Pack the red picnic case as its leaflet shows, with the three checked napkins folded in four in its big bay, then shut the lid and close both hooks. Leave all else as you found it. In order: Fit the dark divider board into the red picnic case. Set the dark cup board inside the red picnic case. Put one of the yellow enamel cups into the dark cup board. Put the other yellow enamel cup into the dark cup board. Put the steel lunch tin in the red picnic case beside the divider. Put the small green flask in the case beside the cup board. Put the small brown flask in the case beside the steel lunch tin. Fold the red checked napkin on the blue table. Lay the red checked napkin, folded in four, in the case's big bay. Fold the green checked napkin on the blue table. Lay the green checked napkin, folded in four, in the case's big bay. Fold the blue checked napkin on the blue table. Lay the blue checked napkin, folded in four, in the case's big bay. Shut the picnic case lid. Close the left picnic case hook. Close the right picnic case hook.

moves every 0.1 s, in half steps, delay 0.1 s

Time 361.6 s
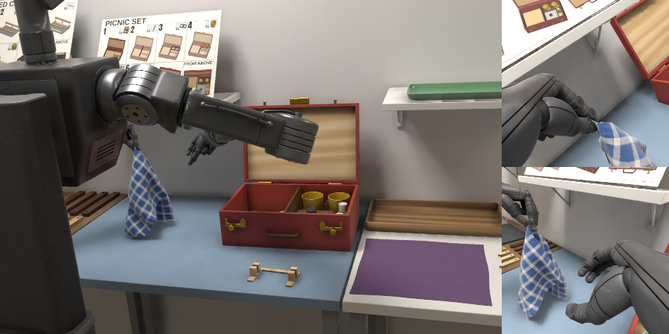C517 R450603620435575511499484599037t513514604i520564605m505564605r492534555l482533550e515574527 L408600647542590514448536423000t512464605i522461605m505463605r491464547l482465543e318606595

R474438534488526532500 L520424469498510484500
R476442532490526532500 L517428470498510486500
R477446529492522529500 L515436473498508486500e507482531
R483458521492518523500 L510450478497506490500e500478531
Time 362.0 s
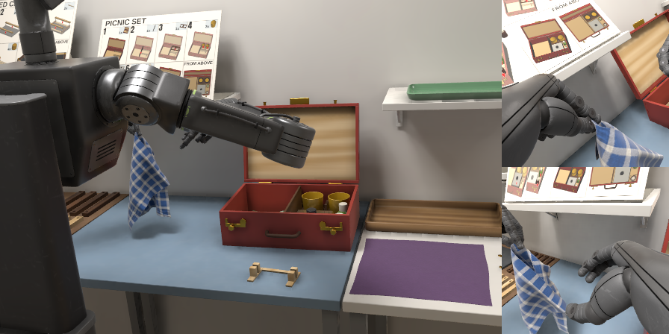C517 R446593626425564517515492599037t513514604i520564605m505564605r492534555l482533550e513578531 L411588642549587511447539425000t512464605i522461604m505463605r491464547l482465543e320603599

R485470515494512516500 L508464485498504492500e493476527
R491482507 L504478491
hold
hold
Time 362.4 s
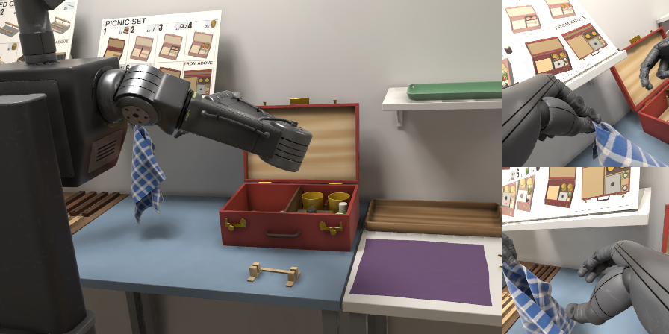C517 R444588629421558520522497598037t513514604i520564605m505564605r492534555l482533550e512579534 L413583640552585509447541426000t512464605i522461604m505463605r491464547l482465543e319600602

hold
hold
hold
hold
